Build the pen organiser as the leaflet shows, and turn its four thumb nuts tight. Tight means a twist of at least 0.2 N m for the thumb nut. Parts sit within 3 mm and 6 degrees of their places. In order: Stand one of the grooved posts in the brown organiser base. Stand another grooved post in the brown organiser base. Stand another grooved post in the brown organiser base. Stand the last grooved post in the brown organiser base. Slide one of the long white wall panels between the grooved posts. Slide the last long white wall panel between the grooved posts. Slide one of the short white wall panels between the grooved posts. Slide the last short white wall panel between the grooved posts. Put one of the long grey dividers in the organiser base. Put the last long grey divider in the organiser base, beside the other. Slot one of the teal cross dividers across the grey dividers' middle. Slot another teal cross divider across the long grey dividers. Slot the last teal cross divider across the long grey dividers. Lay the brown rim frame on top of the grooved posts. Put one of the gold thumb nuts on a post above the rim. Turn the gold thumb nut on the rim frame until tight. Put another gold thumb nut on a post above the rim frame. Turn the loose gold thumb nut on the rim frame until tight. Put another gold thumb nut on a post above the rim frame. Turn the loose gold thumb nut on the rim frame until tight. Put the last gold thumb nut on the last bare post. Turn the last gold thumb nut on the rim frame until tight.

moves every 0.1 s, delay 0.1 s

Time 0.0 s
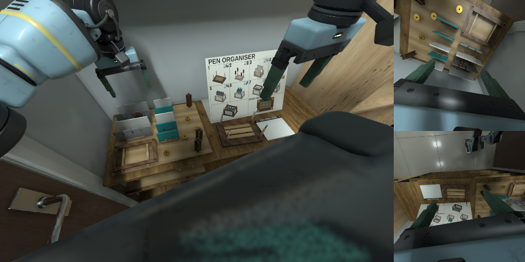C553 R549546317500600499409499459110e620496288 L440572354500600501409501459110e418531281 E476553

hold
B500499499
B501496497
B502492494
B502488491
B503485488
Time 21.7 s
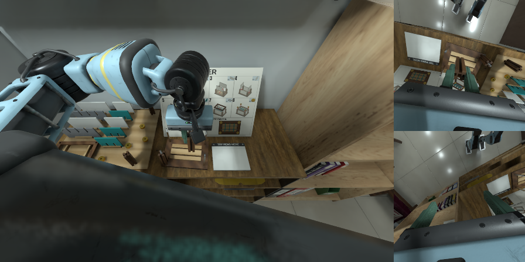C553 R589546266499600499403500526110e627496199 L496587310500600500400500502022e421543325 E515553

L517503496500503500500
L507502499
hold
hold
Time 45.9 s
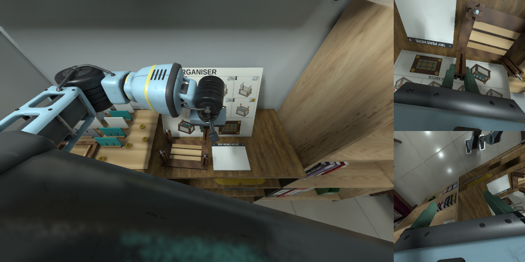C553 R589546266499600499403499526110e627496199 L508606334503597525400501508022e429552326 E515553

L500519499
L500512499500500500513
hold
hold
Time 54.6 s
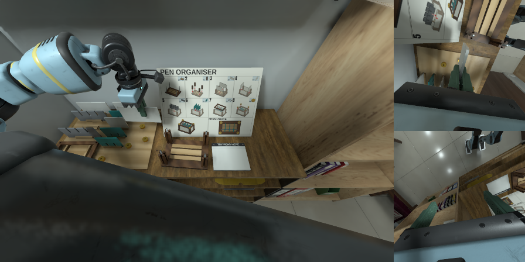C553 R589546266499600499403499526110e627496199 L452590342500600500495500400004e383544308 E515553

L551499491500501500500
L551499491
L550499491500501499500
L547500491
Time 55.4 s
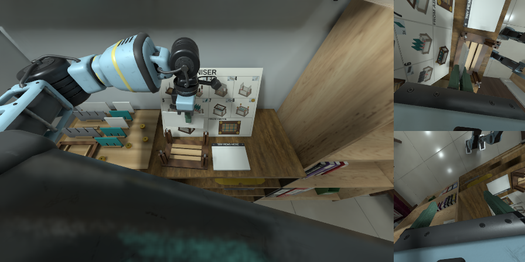C553 R589546267499600499403499526110e626496200 L491590335500600501492501400004e416546324 E515553

L500503500
hold
hold
hold
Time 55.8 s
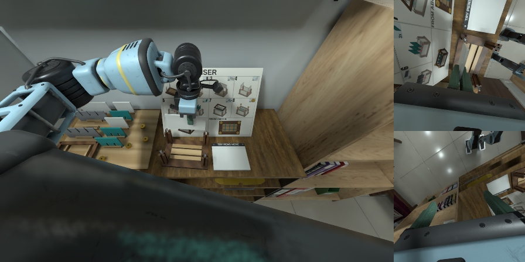C553 R589546266499600499403499526110e627496200 L493593335500600501492501400004e416547324 E515553

hold
L500505499
L499510499
L499512499
L499511500
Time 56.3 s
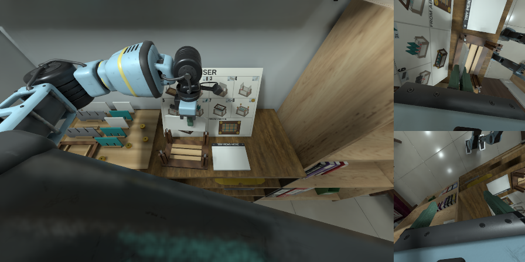C553 R589546266499600499403499526110e627496200 L492595334500600501492501400004e416549324 E515553

L499509500
L500506500
L500503500
hold
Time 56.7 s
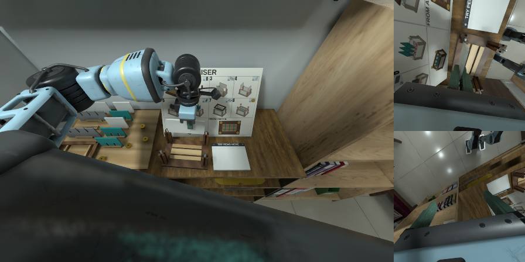C553 R589546266499600499403499526110e627496200 L492599334500600501492501400004e416550324 E515553

hold
L500506500
L500513500
L500523500
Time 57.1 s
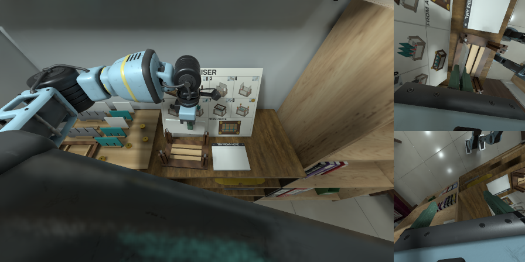C553 R589546266499600499403499526110e627496200 L492600335500600501492501400004e416551324 E515553

L500530500
L500532499
L500529499
L500521500
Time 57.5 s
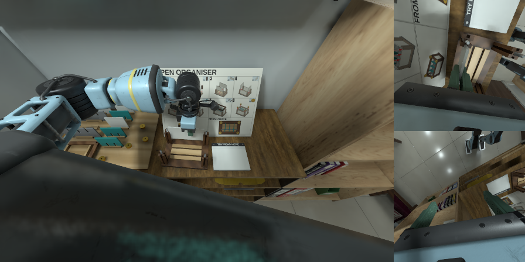C553 R589546266499600499403499526110e627496200 L492612334500600501492501400004e416557323 E515553

L500512500500500500514
L500505500
hold
L500500500
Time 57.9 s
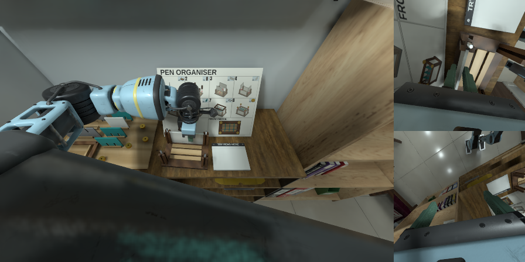C553 R589546266499600499403499526110e627496200 L492619335500600501492501400018e416560322 E515553

L500499500
L500493500
L500485500
L500472500
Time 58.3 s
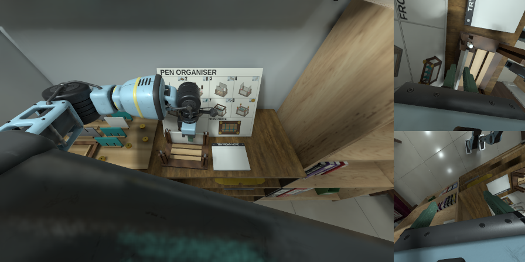C553 R589546266499600499403499526110e627496200 L492617335500600501492501400018e416560322 E515553

L496462502500500500510
L482465508
L466476513500499500500
L455487517
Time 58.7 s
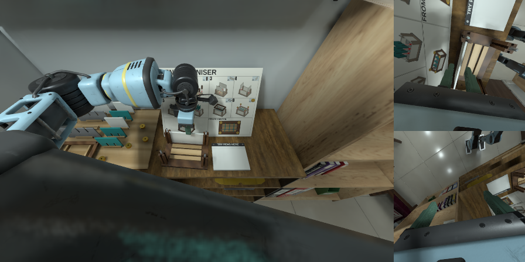C553 R589546267499600499403499526110e626496200 L489603336500600501492501400028e412553323 E515553

L451495519500499500500e460491485
L451500519500499500500
L451500519501499500500
L450499519501499500500
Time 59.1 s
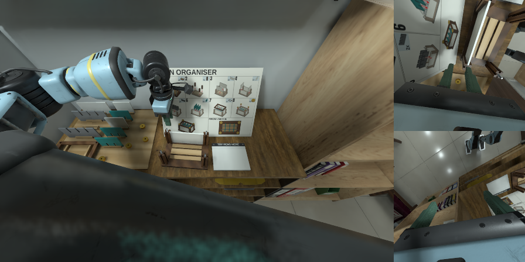C553 R589546266499600499403499526110e627496199 L468600344501600501493501400028e396549316 E515553

L450499519501499501500
L450500519501499501500
L450500519
L450499519500498500500
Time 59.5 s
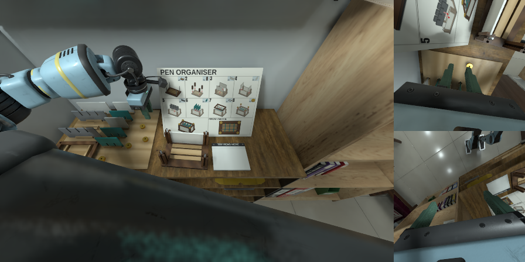C553 R589546266499600499403499526110e627496199 L446600352500600503495503400028e382548307 E515553

L450499520501498500500
L450500520
L451499519501499500500e488494488
L451499519e490494489
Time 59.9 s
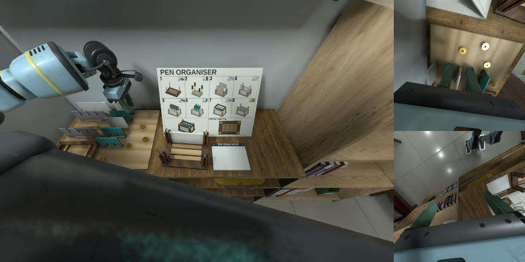C553 R589546266499600499403499526110e627496199 L423599361500600504497504400028e374547300 E515553

L450499519501499501500
L450500519501498501500
L450500519
L450499520501499500500
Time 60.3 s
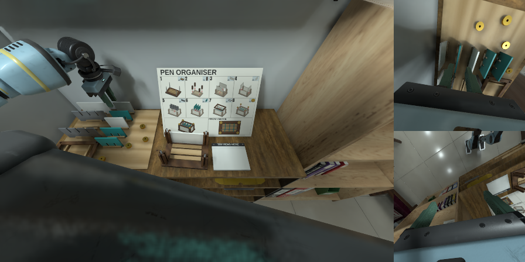C553 R589546266499600499403499526110e627496200 L401599369500600505499505400028e371545296 E515553

L451499519
L454499518501499501500
L459499517501499501500
L470499512
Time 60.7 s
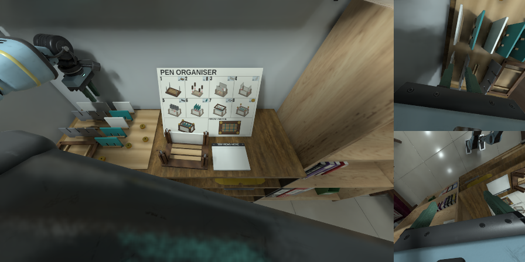C553 R589546266499600499403499526110e627496200 L380599377500600505500505400028e372545298 E515553

L483500507
L493500504
hold
L500500500
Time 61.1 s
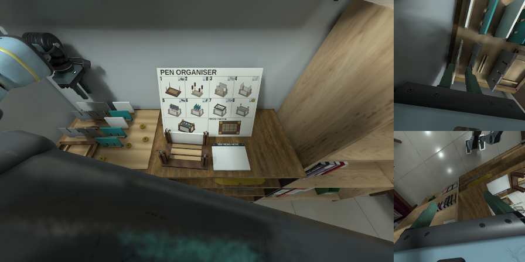C553 R589546266499600499403499526110e627496200 L371599381500600506500506400028e375545301 E515553

hold
hold
hold
L500507500
L500515501
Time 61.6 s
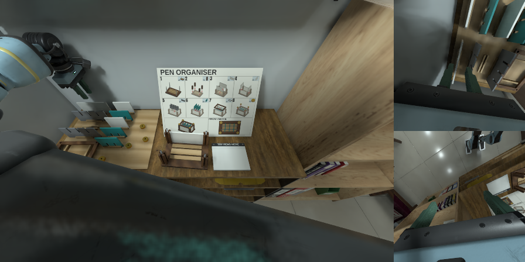C553 R589546266499600499403499526110e627496200 L371599381500600506500506400028e375545301 E515553

L500525501
L500531501
L500533501
L500531502
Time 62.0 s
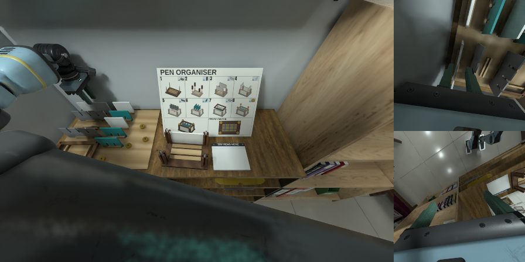C553 R589546266499600499403499526110e627496200 L370609381500600506501506400028e376549301 E515553

L500523501
L500515501
L500507501
hold
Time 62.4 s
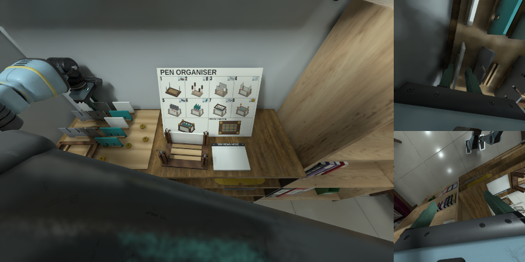C553 R589546266499600499403499526110e627496200 L370619382500600506501506400028e378553303 E515553

L500501500500499500472
hold
L500500500
hold
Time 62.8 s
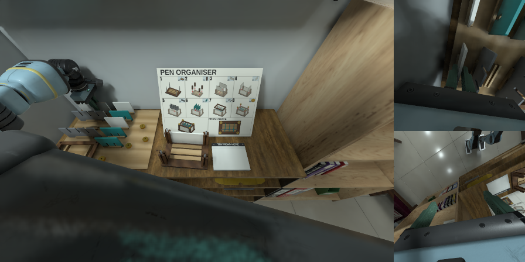C553 R589546266499600499403499526110e627496200 L370620382500600506501506400005e378553303 E515553

L500499500499500500500
hold
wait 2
L500493499
L500485499
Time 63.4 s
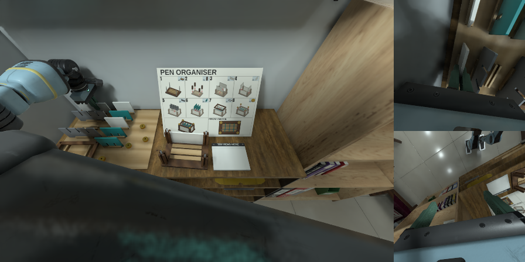C553 R589546266499600499403499526110e627496200 L370620382500600507501507400004e378553302 E515553

L500471498
L500460497e493482496
L501452496
L505452494
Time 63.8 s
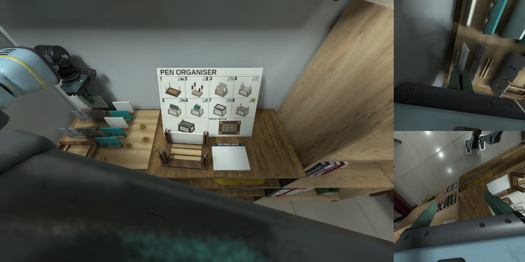C553 R589546266499600499403499526110e627496199 L370605381500600506501506400004e375548301 E515553

L518463487
L533478480499501500500
L542489475
L546496474499501499500
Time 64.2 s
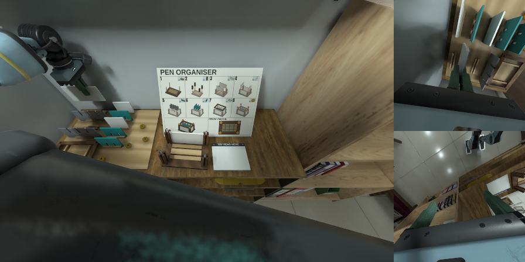C553 R589546266499600499403499526110e627496200 L380591374499600506500506400004e370543296 E515553

L546500473
L546500473499501499500
L547500472
L547501472498501500500
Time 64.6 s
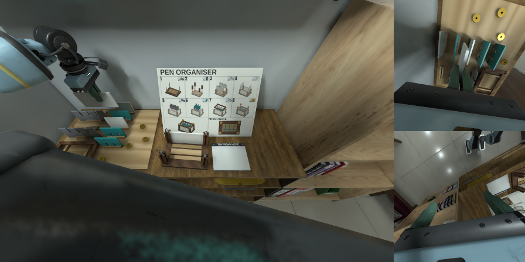C553 R589546266499600499403499526110e627496199 L401590362500600506499506400004e367543291 E515553

L546500473e502498503
L547500473499502499500e504497506
L547500473
L546500473
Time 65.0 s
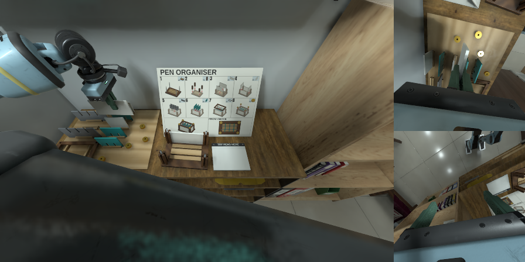C553 R589546266499600499403499526110e627496199 L421590350500600505497505400004e367542292 E515553

L545499473499501500500
L546500473498501500500
L546500473498501499500
L546499473499501499500
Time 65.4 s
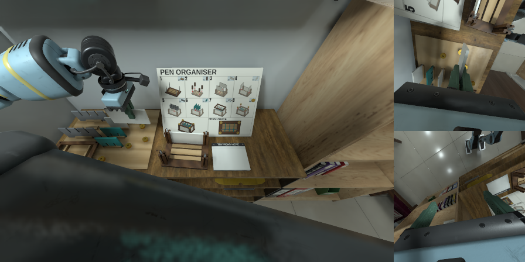C553 R589545266499600499403499526110e627496199 L441590338500600503496503400004e373543299 E515553

L545499473500501500500e526500524
L545499474499501500500e530499525
L546499474e533500525
L546499473499501500500
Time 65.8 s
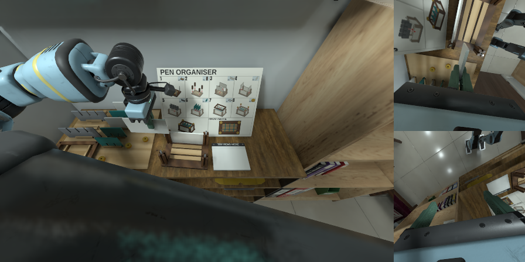C553 R589546266499600499403499526110e627496200 L461590327500600502494502400004e384544309 E515553

L545499473499502500500
L545499474
L542499475500501499500
L537501478
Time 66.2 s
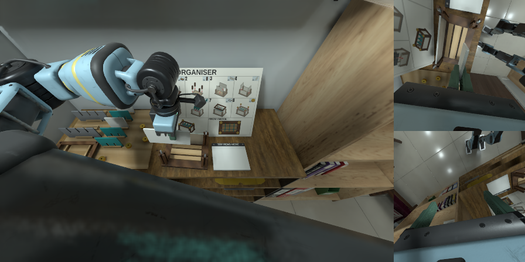C553 R589546266499600499403500526110e627496200 L481590315500600501493501400004e403545320 E515553

L524505486
L511509493499500500500
L503507498
L500503500
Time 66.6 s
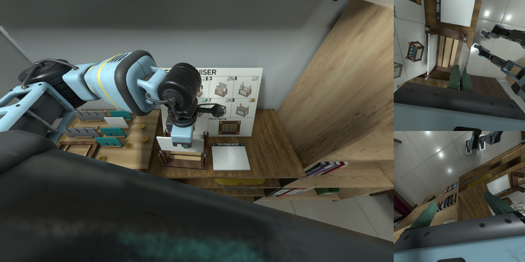C553 R589546266499600499403499526110e627496200 L490592309500600501492501400004e415547324 E515553

L500501500
hold
hold
hold
L499505500
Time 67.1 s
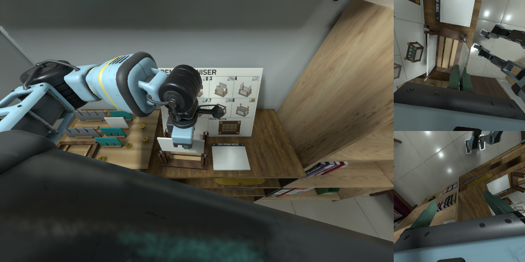C553 R589546266499600499403499526110e627496200 L490593310500600501492501400004e415548324 E515553

L499510500
L500513500e499503500
L500513500
L500509500
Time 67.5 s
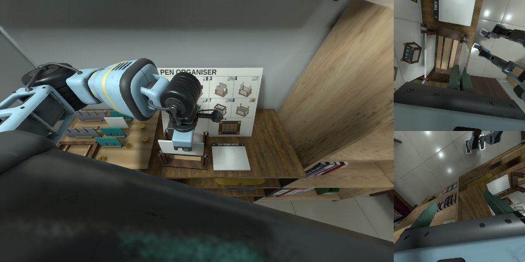C553 R589546266499600499403499526110e627496199 L490597309500600500492500400004e415549324 E515553

L500506500
hold
hold
hold
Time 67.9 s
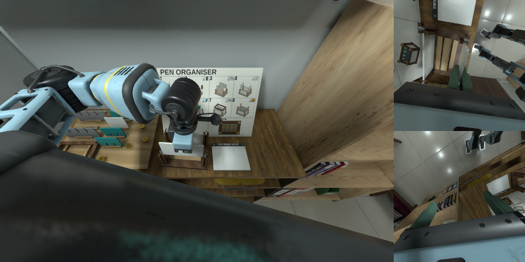C553 R589546266499600499403499526110e627496199 L490599309500600501492501400004e415550323 E515553

L500505500
L500513499
L500523500500501500500
L500530500
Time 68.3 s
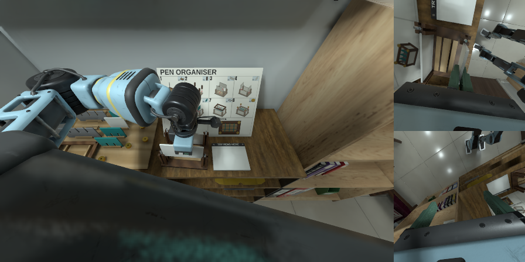C553 R589546266499600499403499526110e627496199 L490603309500600501492501400004e415552323 E515553

L500532500
L500529500
L500521499
L500512499500500500514
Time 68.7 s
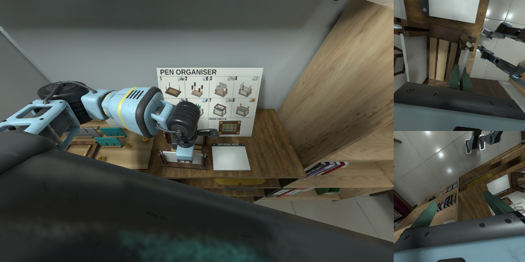C553 R589546266499600499403499526110e627496199 L490617309500600500491500400004e414559322 E515553

L500505500
hold
hold
L500499500
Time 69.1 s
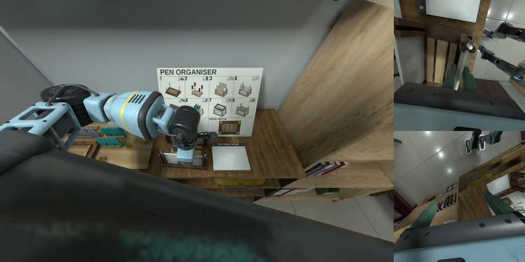C553 R589546266499600499403499526110e627496199 L490619309500600500491500400018e414561321 E515553

L500494500
L500486500
L500474501
L497465502500500500510
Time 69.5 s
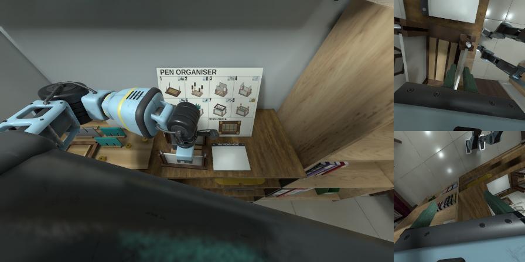C553 R589546266499600499403499526110e627496199 L490614309500600500491500400018e414559322 E515553

L486466508500499500500
L474473515
L463485520500499500500e461485487
L457496523500499500500
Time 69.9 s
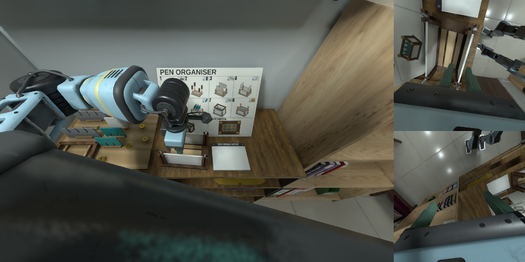C553 R589546266499600499403499526110e627496199 L482601314500600501492501400028e407552321 E515553

L455502524500499500500
L456502524499498500500
L456501524
L456502524500499501500
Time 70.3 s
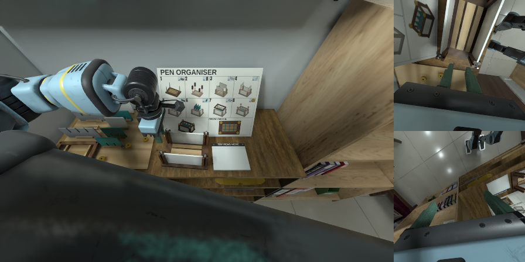C553 R589546266499600499403499526110e627496200 L463601325501600500495500400028e388549312 E515553

L456502524500499501500
L456501525500498500500
L456501525
L455501524
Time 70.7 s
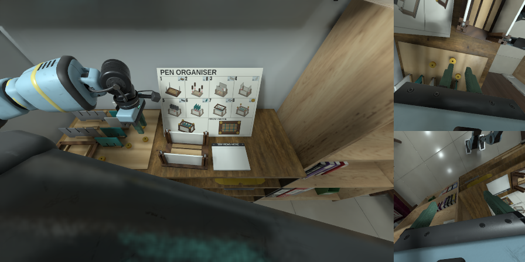C553 R589546266499600499403499526110e627496200 L443602336501600500497500400028e375548301 E515553

L455502524500498501500e485493483
L456502524
L456501525
L456501524501499500500
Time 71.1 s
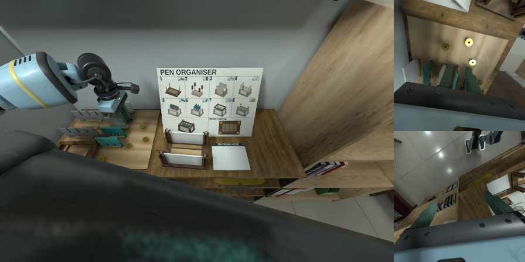C553 R589546266499600499403499526110e627496199 L423602346500600500498500400028e368545293 E515553

L459501522501498500500
L464501520
L475501514500499501500
L485501509
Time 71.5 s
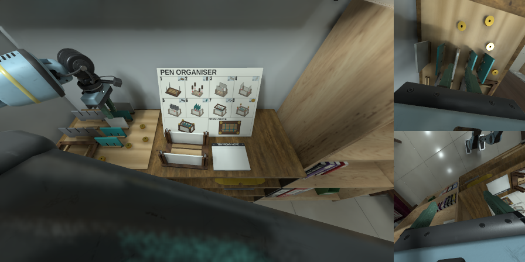C553 R589546266499600499403499526110e627496199 L406603355500600500500500400028e366545290 E515553

L493500504
L498500501
L500501500
hold
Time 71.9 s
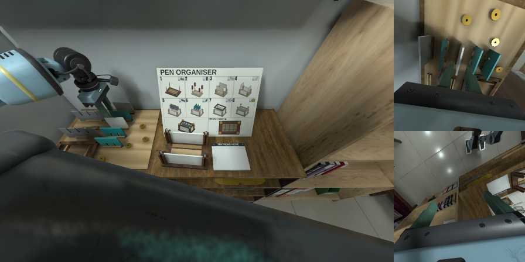C553 R589546266499600499403499526110e627496200 L403603357500600500501500400028e366545290 E515553

hold
hold
L500505500
L500511500
L501519500
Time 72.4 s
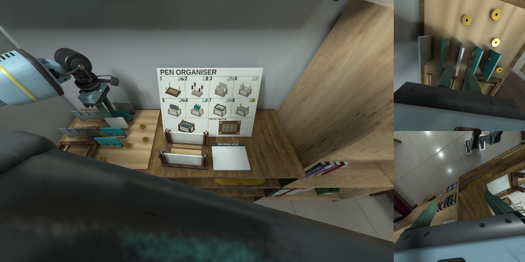C553 R589546266499600499403499526110e627496200 L403604357500600500501500400028e366545290 E515553

L501525500
L500527500
L499524500
L499518499
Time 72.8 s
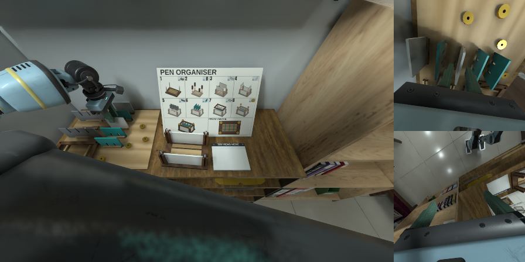C553 R589546266499600499403499526110e627496199 L403614357500600500501500400028e367548290 E515553

L500512499
L500506500
hold
hold
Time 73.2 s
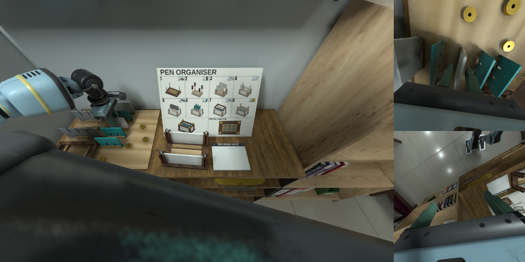C553 R589546266499600499403499526110e627496199 L403620357500600500501500400028e367549291 E515553

L500500500500500500472
hold
hold
hold
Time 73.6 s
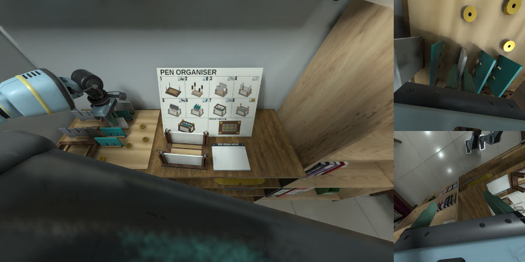C553 R589546266499600499403499526110e627496199 L403620357500600500501500400005e367549291 E515553

hold
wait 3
L500493500
L500484500
L500471500
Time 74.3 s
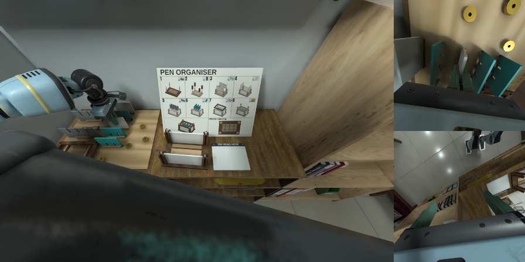C553 R589546266499600499403499526110e627496199 L403619357500600500501500400004e367549290 E515553

L501460501e498487499
L502452500
L504451498500501500500
L510464495499507500500
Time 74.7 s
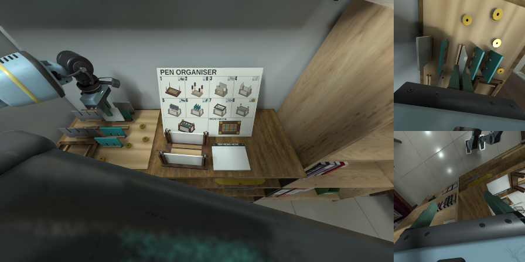C553 R589546266499600499403499526110e627496199 L404602357500600501501501400004e366544290 E515553

L515480492499513500500
L520491490500516500500
L523496489500518499500
L524499488500518499500
